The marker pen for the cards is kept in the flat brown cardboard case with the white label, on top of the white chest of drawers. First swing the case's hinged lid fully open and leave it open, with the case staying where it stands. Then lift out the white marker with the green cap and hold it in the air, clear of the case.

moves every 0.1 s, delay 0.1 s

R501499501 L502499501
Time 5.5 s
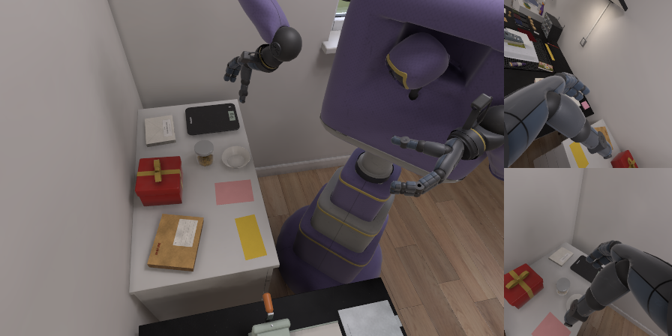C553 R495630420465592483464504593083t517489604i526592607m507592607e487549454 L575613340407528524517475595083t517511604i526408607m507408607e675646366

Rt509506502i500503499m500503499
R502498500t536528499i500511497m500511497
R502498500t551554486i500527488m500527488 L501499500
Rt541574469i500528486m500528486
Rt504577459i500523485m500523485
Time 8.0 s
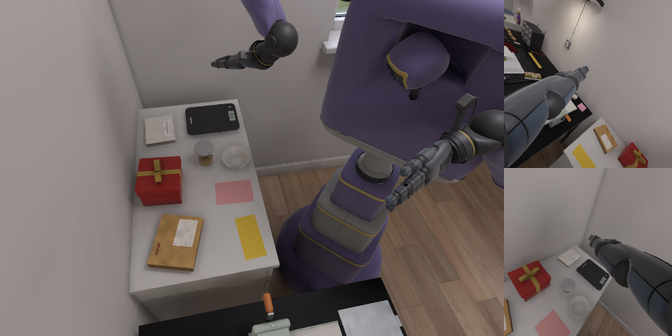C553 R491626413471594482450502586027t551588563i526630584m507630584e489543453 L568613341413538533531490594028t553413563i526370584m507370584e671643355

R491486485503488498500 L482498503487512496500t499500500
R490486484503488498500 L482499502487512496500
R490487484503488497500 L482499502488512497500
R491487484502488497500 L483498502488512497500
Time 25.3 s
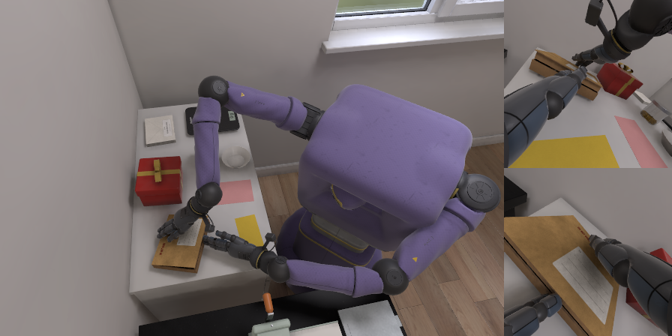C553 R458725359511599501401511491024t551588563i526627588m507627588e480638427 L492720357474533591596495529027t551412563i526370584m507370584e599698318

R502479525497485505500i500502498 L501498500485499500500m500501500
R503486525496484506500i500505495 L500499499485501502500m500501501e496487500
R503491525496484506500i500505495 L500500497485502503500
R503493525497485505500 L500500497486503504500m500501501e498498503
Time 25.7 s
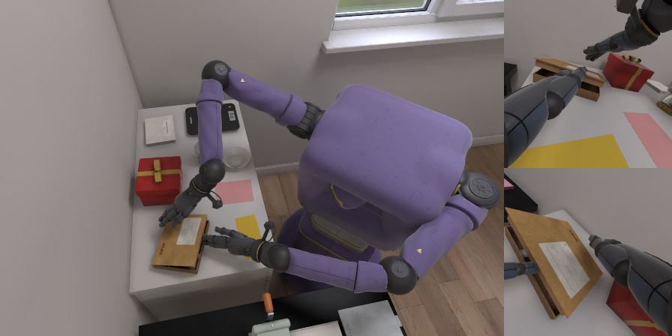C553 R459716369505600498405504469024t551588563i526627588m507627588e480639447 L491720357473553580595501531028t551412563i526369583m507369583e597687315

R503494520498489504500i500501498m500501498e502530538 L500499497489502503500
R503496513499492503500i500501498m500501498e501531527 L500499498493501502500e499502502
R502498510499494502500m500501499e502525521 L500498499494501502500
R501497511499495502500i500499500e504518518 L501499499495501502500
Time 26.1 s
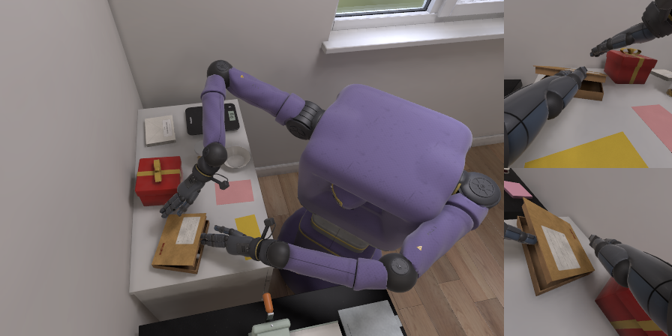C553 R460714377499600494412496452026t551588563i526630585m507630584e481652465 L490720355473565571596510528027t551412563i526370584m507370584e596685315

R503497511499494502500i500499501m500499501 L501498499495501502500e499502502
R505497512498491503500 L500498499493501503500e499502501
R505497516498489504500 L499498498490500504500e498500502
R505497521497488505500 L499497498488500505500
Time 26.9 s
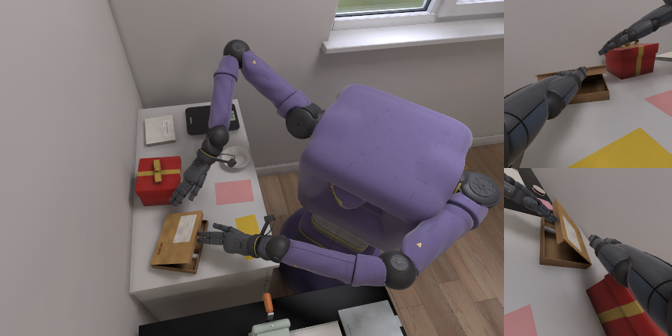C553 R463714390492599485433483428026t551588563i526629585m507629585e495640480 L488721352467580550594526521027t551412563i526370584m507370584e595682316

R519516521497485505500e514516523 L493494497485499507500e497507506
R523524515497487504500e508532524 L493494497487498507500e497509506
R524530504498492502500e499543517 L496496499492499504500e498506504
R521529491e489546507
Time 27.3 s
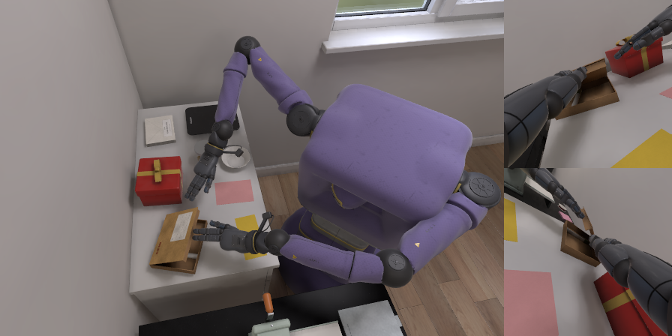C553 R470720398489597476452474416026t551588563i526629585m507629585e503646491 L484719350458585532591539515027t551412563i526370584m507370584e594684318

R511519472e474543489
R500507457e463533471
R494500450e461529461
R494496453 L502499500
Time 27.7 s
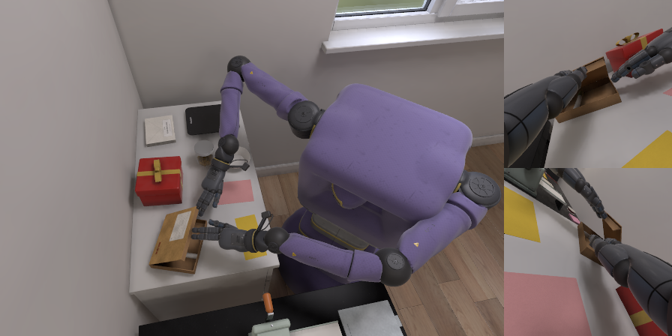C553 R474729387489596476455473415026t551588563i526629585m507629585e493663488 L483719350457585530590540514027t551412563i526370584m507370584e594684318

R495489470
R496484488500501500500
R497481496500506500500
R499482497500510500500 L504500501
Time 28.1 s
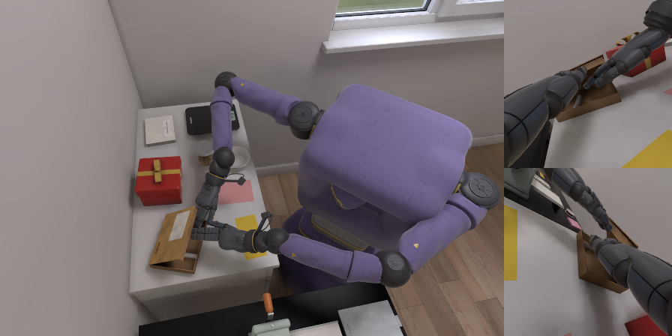C553 R472726373489597477454474415026t551588563i526629585m507629585e485670477 L483719350457585530590540514027t551412563i526370584m507370584e594684318

R500484497501512500500 L510506499499500499500e505509496
R499485497501511500500 L515511498497500497500e507511494
R499487497500509500500 L512512498495500494500e503506498
R499490498500508500500 L506512498494501493500e496502505
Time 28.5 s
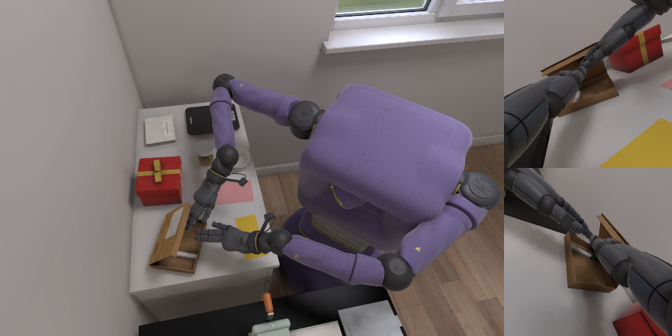C553 R471719372486597480441475423026t551588563i526629585m507629585e483671474 L487722349459587528591538513027t551412563i526370584m507370584e596687316

R499492499501507500500 L502514499493501492500e492498509
R499492498501506500500 L501515499493500492500e492499511
R498492498500506500500 L501514499e495507510
R497491497500507500500 L502512500499500499500e499513507
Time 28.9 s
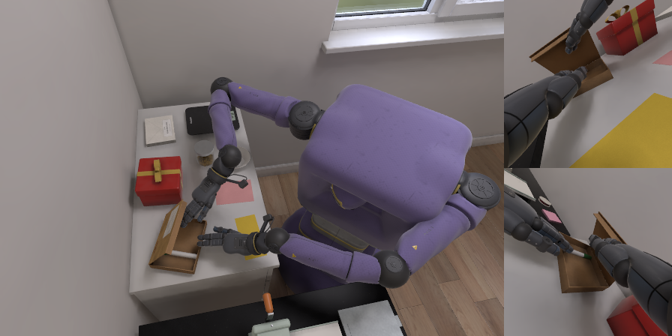C553 R470716371484597482433476430026t551588563i526629585m507629585e481672471 L488729348471594520596528509027t551412563i526370584m507370584e594688319

R495490496501510499500 L502506500e500510504
R492489495501513499500 Li500501501
R489489494501514500500 L502501500500500499500
R489489494501514500500
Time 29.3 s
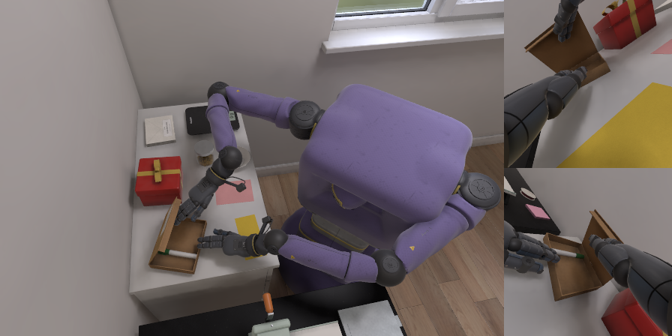C553 R467712369482597486422477441026t551588563i526629585m507629585e478674465 L488732348471594519596528509028t551412563i526369583m507369583e594691321

R488491494501514499500 Lm500502503
R487493494500514499500
R486495494500514500500 L502500501m500503504
R487496494501513500500
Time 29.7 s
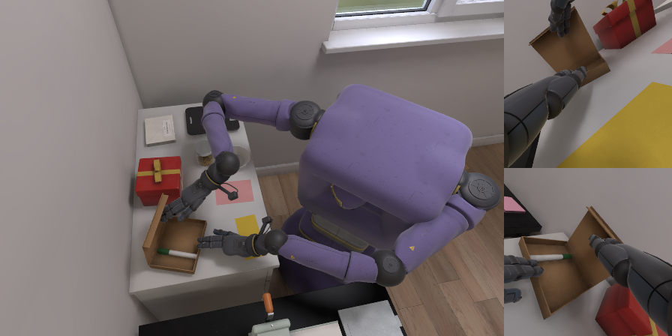C553 R461709366481598491411479459026t551588563i526629585m507629585e475676456 L488732348471594519596528509028t551412563i526369583m507369583e594691321

hold
R499498499500502500500 Lm500503504
R501498501 Lm500504504
hold
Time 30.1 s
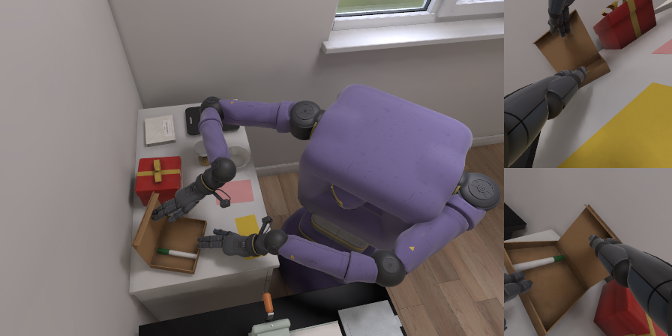C553 R457708365480598494407480470026t551588563i526629585m507629585e474677450 L488732348471594519596528509028t551412563i526369583m507369583e594691321

R500498500 Lm500504504
R496498501500500499500
R491498501500501498500 Lm500504505
R487499502
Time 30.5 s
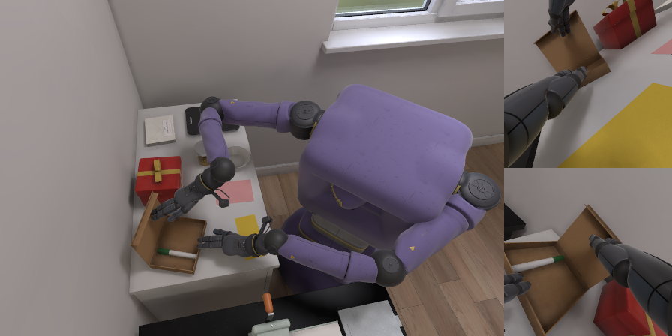C553 R456708365481598494407480470026t551588563i526629585m507629585e474677451 L488732348471594519596528509027t551412563i526370583m507370583e594691321

R486501502
R486502503
R488502502 Lm500505505
R492501501 Lm500505506
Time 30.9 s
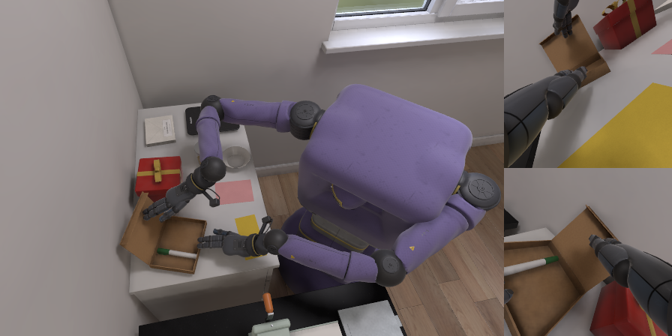C553 R450709366482598494406481470026t551588563i526629585m507629585e474677452 L488732348471594519596528509027t551412563i526370584m507370584e594691321

R495501501 L503499500
R498500501 L507490499
L513480497
L520471492m500501501
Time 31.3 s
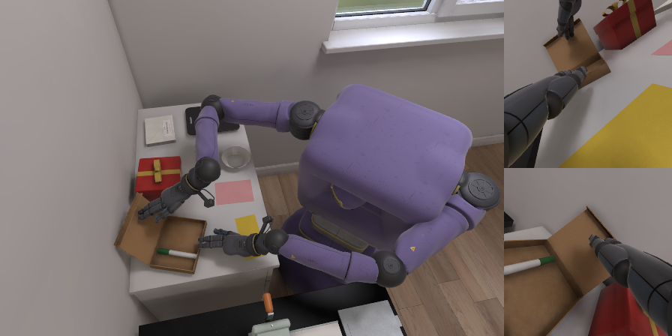C553 R446710366482598494406481470026t551588563i526629585m507629585e474677453 L489731348471594519596527509025t551412563i526371586m507371586e594690319

L527468488m500499499
L530470485m500498498
L531471484e523484474
L532471484
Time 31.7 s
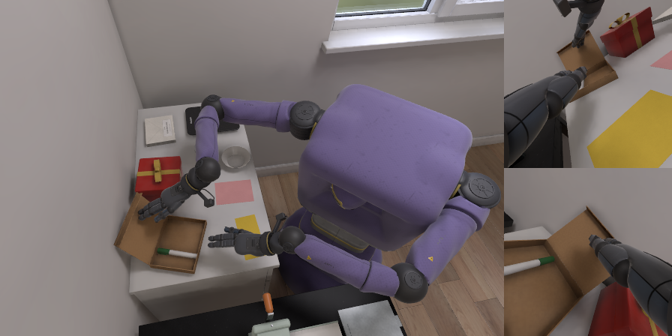C553 R446710366482598494406481470026t551588563i526629585m507629585e474677453 L499718343472594518596527509026t551412563i526371585m507371585e603685308

L531473484
L526478486
L519483490
L511491496
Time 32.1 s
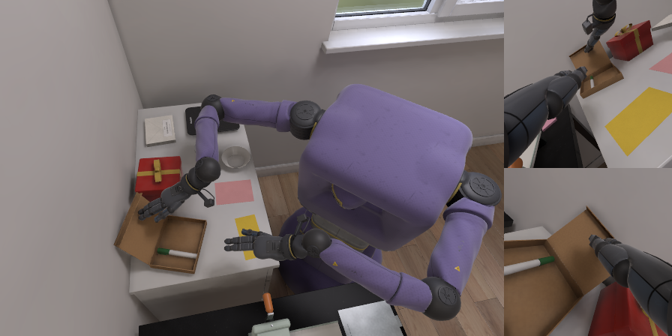C553 R446710366482598494406481470026t551588563i526629585m507629585e474677453 L512707336471594519596527509027t551412563i526370585m507370585e614679298

L504497499
hold
hold
Rt501500500
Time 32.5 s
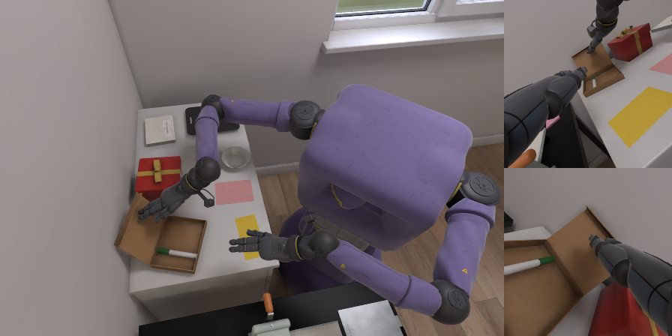C553 R446710366482598494406481470026t551588563i526629585m507629585e474677453 L514705335472594519596527509027t551412563i526370585m507370585e616678297

Rt514488507i500495505m500495505
Rt519465522i500483514m500485513
Rt506439536i500473519m500472519
Rt472422537i500471516m500472516
Rt453430523i500476509m500479509
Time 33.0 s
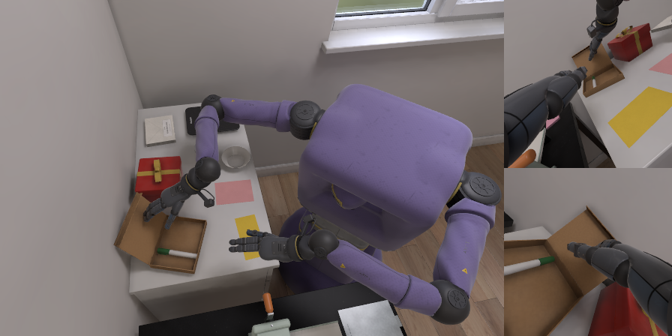C553 R446710366482598494406481470046t568549589i526610600m507610600e474677453 L514705335472594519596527509027t551412563i526370585m507370585e616678297

Rt458454508m500486504
Rt477476498
hold
R502498499501499500500t493506500i500492500m500492500
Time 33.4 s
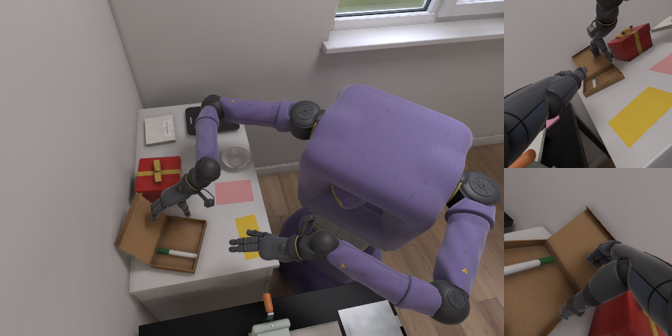C553 R446710366482598494406481470083t523492605i526592606m507592606e474677453 L514705335472594519596527509027t551412563i526370585m507370585e616678297

R504498495502495500500t494515501i500488500m500488500
R506498489502491500500t495515501i500488500m500488500
R507498484503486500500t498512500i500488500m500488500
R509498480504483500500t500511500i500488500m500488500
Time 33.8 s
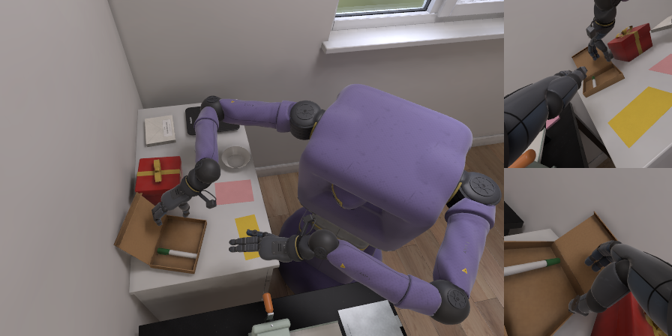C553 R448710362483598495410482461061t517504606i526581606m507581606e474677452 L514705335472594519596527509027t551412563i526370585m507370585e616678297

R510498479504482500500t500507500i500488500m500488500
R509498480504482500500t500503500i500496500m500497500
R509499480504482500500t501514498i500493499m500497500
R508500481504482500500t500503500i500496500m500496500
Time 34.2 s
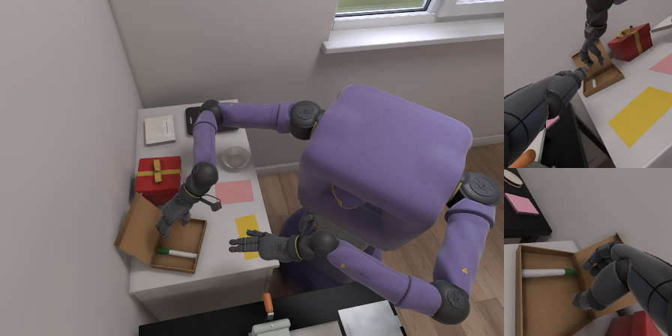C553 R451710353484599497424486437043t517512606i526570607m507570607e473678447 L514705335472594519596527509027t551412563i526370585m507370585e616678297

R508501483504482500500t500502500m500497500e498498488
R507502484504482500500t501516496i500484496m500491498
R506503485504482500500t500498500i500499500m500499500
R505506488504482500500
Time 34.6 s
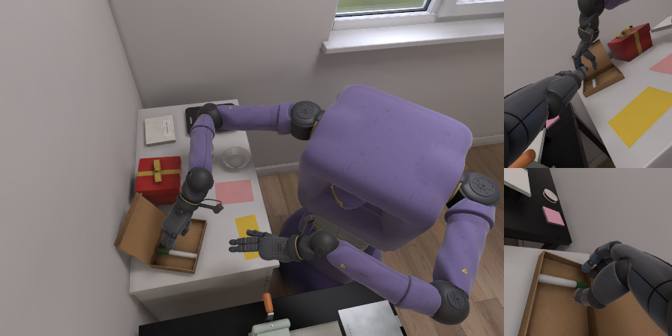C553 R454712346485599500444491417023t517523605i526562605m507562605e472677442 L514705335472594519596527509027t551412563i526370585m507370585e616678297

R503509491504482500500
R501512494504482500500
R500515497504482500500
R501515498504483501500e500501494
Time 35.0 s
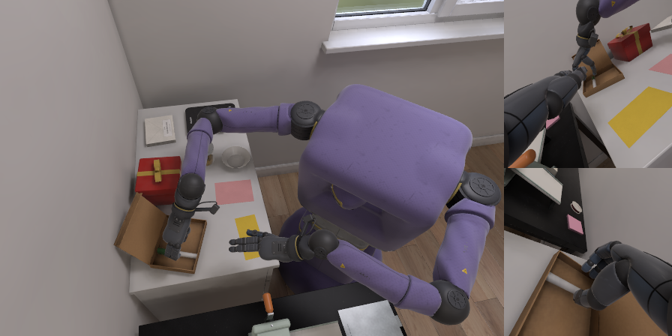C553 R455717342485599502469497405034t517516606i526565606m507565606e472678439 L514705335472594519596527509027t551412563i526370585m507370585e616678297

R505511495503486500500e499489492
R505505495501491500500e498476492
R501503500501496500500e499471495
R495501506e500474497
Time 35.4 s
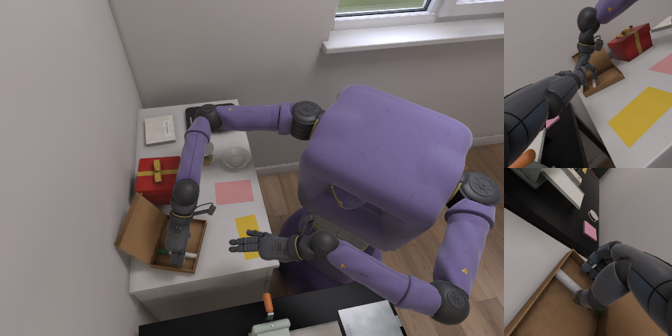C553 R456722340485599502487500401034t517515606i526565606m507565606e472673437 L514705335472594519596527509027t551412563i526370585m507370585e616678297

R496500506e501483500
R499500503
hold
hold
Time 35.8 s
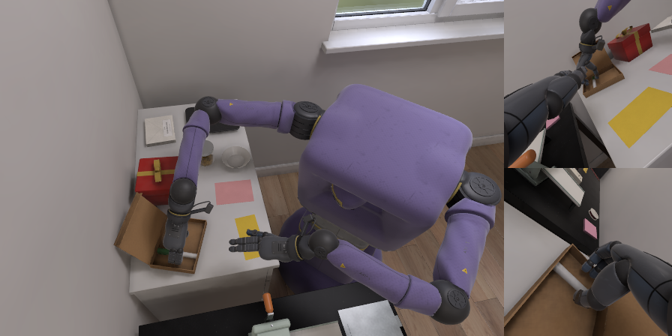C553 R454722342485599503487501401034t517515606i526565606m507565606e472666437 L514705335472594519596527509027t551412563i526370585m507370585e616678297

hold
R502501501
R502503501
R501504500
R501504500
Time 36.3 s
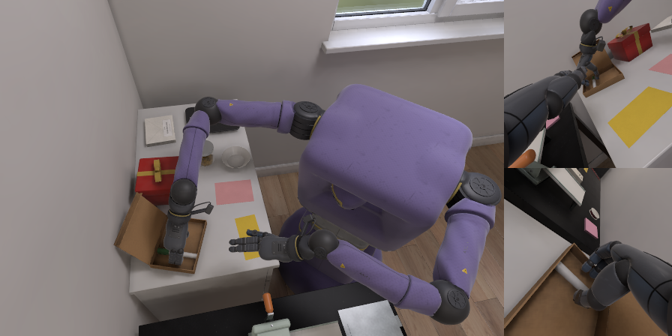C553 R454723342485599503487501401034t517515606i526565606m507565606e472666437 L514705335472594519596527509027t551412563i526370585m507370585e616678297

R502504501
R502504501
R501504500
R501504500
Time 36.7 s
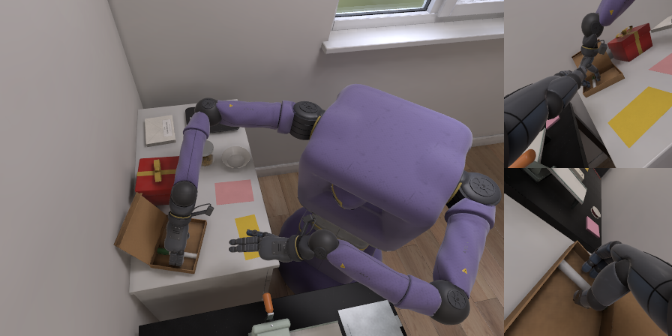C553 R454726342485599503487501401034t517515606i526565606m507565606e472667437 L514705335472594519596527509027t551412563i526370585m507370585e616678297

R502504500
R502504500
R501498501
hold
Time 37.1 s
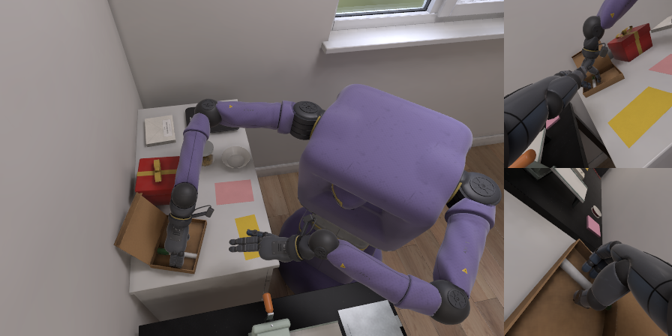C553 R454728342485599502487500401034t517515606i526565606m507565606e472668437 L514705335472594519596527509027t551412563i526370585m507370585e616678297

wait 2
R502498500
hold
Rt500505500i500495500m500495500
hold
Ri500495500m500495500
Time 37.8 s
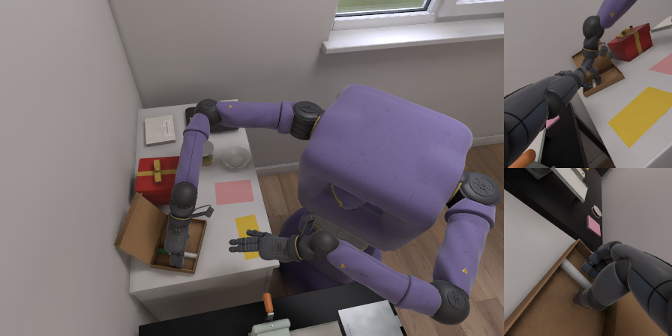C553 R454727342485599503487501401033t517516606i526565606m507565606e472668437 L514705335472594519596527509027t551412563i526370585m507370585e616678297

Rt500504500i500495500m500495500
Rt500504500i500495500m500495500
Rt500504500i500495500m500495500
Rt500504500i500495500m500495500
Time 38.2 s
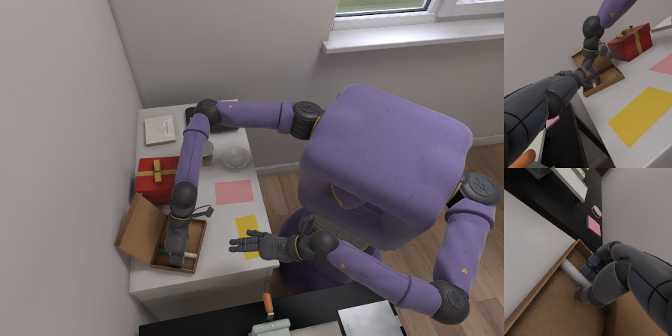C553 R454727342485599503487501401021t517521606i526558606m507558606e472668437 L514705335472594519596527509027t551412563i526370585m507370585e616678297

Rt500504500i500495500m500495500
Rt500504500i500495500m500495500
Rt500505500i500495500m500495500
Rt500502499i500499499m500500499
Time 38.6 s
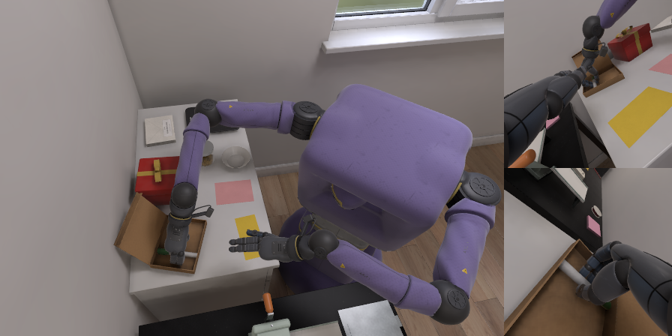C553 R454727342485599503487501401012t517525606i526552607m507552607e472668437 L514705335472594519596527509027t551412563i526370585m507370585e616678297

Rt500507498i500497498m500499499
Rt501512496i500494497m500497498
Rt501512496i500492496
Rt501512497i500491497m500495499
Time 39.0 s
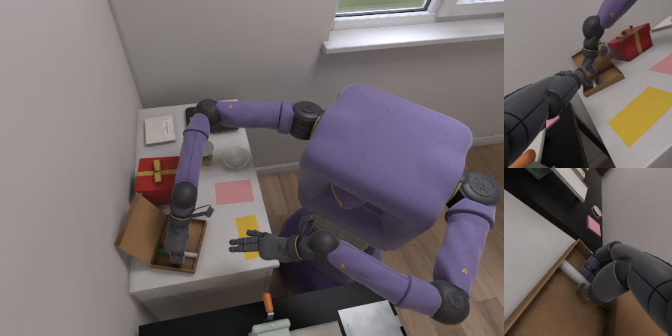C553 R454727342485599503487501401010t517527605i526552606m507552606e472668437 L514705335472594519596527509027t551412563i526370585m507370585e616678297

hold
hold
R502494501m500496498
R502489501
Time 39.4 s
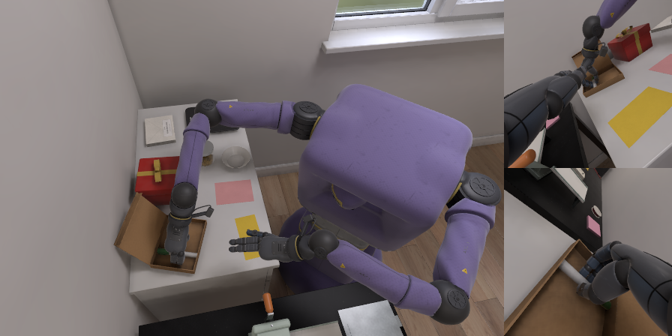C553 R454727342485599503487501401009t517527606i526552607m507552607e472668437 L514705335472594519596527509027t551412563i526370585m507370585e616678297

R502482500
R502476500499500501500e501486499
R505471504497500504500e502483508
R508469507494500507500
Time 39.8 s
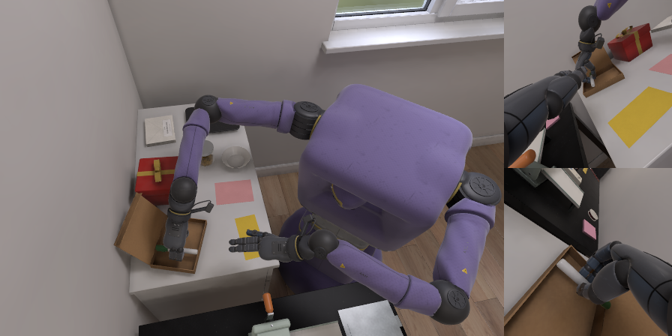C553 R454719342484599502487500401009t517527606i526551606m507551606e472664438 L514705335472594519596527509027t551412563i526370585m507370585e616678297

R511468510492500509500
R513467511490500510500
R514469512490500511500
R514472512490500511500
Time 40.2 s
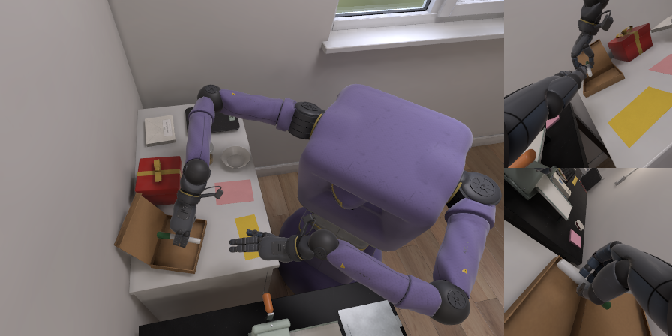C553 R458706346470595489488485402009t517527606i526551606m507551606e473662448 L514705335472594519596527509027t551412563i526370585m507370585e616678297

R514474512490500511500
R513476511490500511500
R511481509492500509500
R508486506494500506500
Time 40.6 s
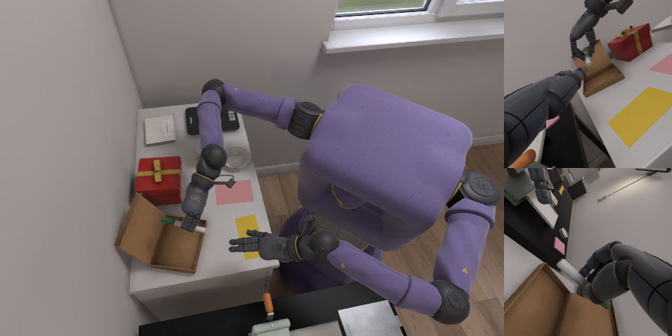C553 R463695351455586475492468406009t517527606i526551606m507551606e476665458 L514705335472594519596527509027t551412563i526370585m507370585e616678297

R505493503497500503500
hold
hold
hold
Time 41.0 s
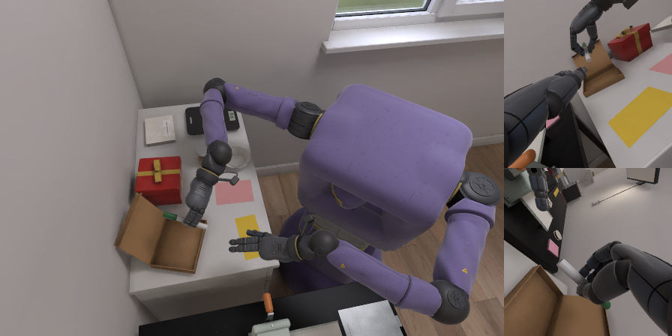C553 R465693352452583471493464407009t517527606i526551606m507551606e477666461 L514705335472594519596527509027t551412563i526370585m507370585e616678297

hold
hold
R501498501
hold
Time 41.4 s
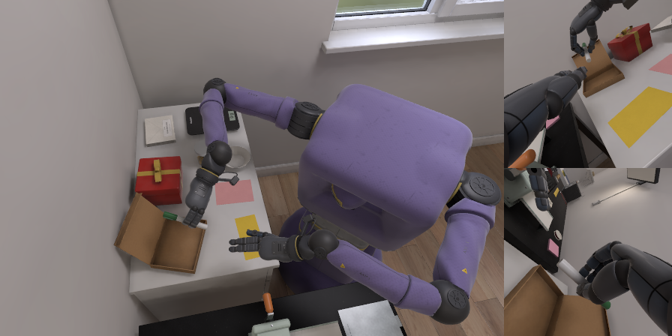C553 R464693352452583472493464407009t517527606i526551606m507551606e477666461 L514705335472594519596527509027t551412563i526370585m507370585e616678297

hold
hold
